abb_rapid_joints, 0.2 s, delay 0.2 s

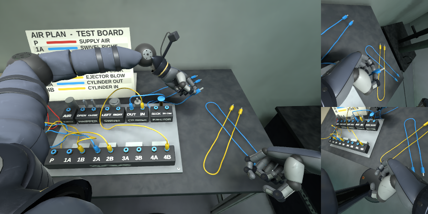R joints 48 56 -42 129 108 -83 53, 297 -112 154, -76 34 -55, 64 56 -53, 13, tips 17 27 107, 18 67 107, 6 43 75, -10 40 66, -21 39 59. L joints 80 54 -87 99 -64 44 -116, 534 93 138, -35 -87 -36, -81 8 58, 1, tips 18 -34 106, 20 -56 108, 6 -45 63, -10 -42 56, -22 -42 51. Torso joints 680. Base. Head 26 49. Camera 121 34 527, 59 29 -75, 44 -90 0
T_ROB_R: MoveAbsJ [47.6,56.4,-42.3,129.2,108.1,-83.4,52.8], vmax, fine, tool0;
T_ROB_R: g_MoveTo 13.2;
T_ROB_R: Set_thumb [17.1,26.9,106.9];
T_ROB_R: Set_index [17.6,66.7,107.4];
T_ROB_R: Set_middle [6.4,43.5,74.6];
T_ROB_R: Set_ring [-9.9,39.9,66.4];
T_ROB_R: Set_little [-21.3,39.1,59.4];
T_ROB_L: MoveAbsJ [79.7,54.2,-86.8,98.8,-63.7,44.3,-115.8], vmax, fine, tool0;
T_ROB_L: g_MoveTo 1.1;
T_ROB_L: Set_thumb [18.4,-34.4,106.0];
T_ROB_L: Set_index [19.8,-56.2,108.1];
T_ROB_L: Set_middle [6.0,-44.8,62.6];
T_ROB_L: Set_ring [-10.0,-42.1,55.8];
T_ROB_L: Set_little [-22.0,-41.9,50.6];
Set_torso [680.4];
Set_base [0.0,0.0,0.0];
Set_head [25.9,48.8];

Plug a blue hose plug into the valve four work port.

T_ROB_R: g_MoveTo 12.8;
T_ROB_R: Set_thumb [17.1,27.0,106.9];
T_ROB_R: Set_middle [6.4,43.5,74.7];
T_ROB_R: Set_ring [-10.0,40.1,65.9];
T_ROB_R: Set_little [-20.6,39.4,60.0];
T_ROB_L: MoveAbsJ [75.0,60.4,-85.3,103.9,-51.4,43.1,-101.2], vmax, fine, tool0;
T_ROB_L: g_MoveTo 0.0;
T_ROB_L: Set_thumb [19.3,-41.5,102.2];
T_ROB_L: Set_index [20.2,-49.0,103.8];
T_ROB_L: Set_middle [6.0,-44.5,62.7];
T_ROB_L: Set_ring [-9.9,-43.8,55.1];
T_ROB_L: Set_little [-21.5,-42.0,51.1];
Set_base [0.1,0.0,0.0];
